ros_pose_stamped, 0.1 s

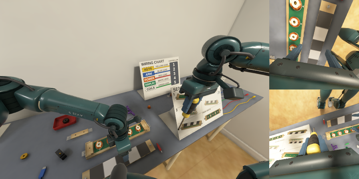R 330 -252 265, 1 1 -100, -23 97 1, 29. L 303 17 86, 1 0 -100, -96 -29 0, 80. Base. Head -8 34. Camera 117 -12 519, 82 -11 -56, -14 -99 0
right_pose: {position: {x: 0.3303, y: -0.2519, z: 0.2655}, orientation: {x: -0.114, y: 0.993, z: 0.005, w: 0.006}}
right_gripper: {position: 0.0288}
left_pose: {position: {x: 0.3030, y: 0.0167, z: 0.0863}, orientation: {x: 0.802, y: -0.597, z: 0.004, w: 0.000}}
left_gripper: {position: 0.0800}
base: {forward: 0.0000, left: 0.0000, turn_left: 0.000}
head: {pan: -0.138, tilt: 0.600}

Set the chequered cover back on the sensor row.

right_pose: {position: {x: 0.3303, y: -0.2519, z: 0.2658}, orientation: {x: -0.114, y: 0.993, z: 0.004, w: 0.006}}
right_gripper: {position: 0.0000}
left_pose: {position: {x: 0.2848, y: 0.0236, z: 0.0878}, orientation: {x: 0.803, y: -0.596, z: 0.000, w: 0.001}}
left_gripper: {position: 0.0810}
base: {forward: 0.0000, left: 0.0001, turn_left: 0.000}
head: {pan: -0.137, tilt: 0.599}
